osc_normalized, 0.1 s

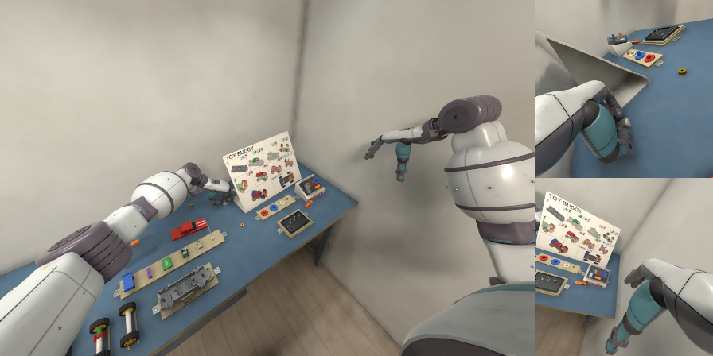R 522 -602 332, 0 0 -100, 100 0 0, 119, tips 21 -14 152, 30 130 154, 6 130 155. L 852 -27 3, 1 -4 -100, -8 100 -4, 13, tips 24 -35 133, 26 -82 135, 9 -54 93. Base. Camera 163 -28 709, 73 -25 -64, -33 -94 0

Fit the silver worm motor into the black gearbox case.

[0.000, 0.000, 0.000, 0.000, 0.000, 0.000, -1.00, 0.000, 0.000, 0.000, 0.000, 0.000, 0.000, 0.000, 0.000, 0.000, 0.000, 0.000, 0.000, 0.000, 0.000, 0.000, 0.80, -0.001, -0.013, 0.000, 0.000, 0.007, 0.000, 0.000, 0.000, 0.000, 0.000, 0.000, 0.000]
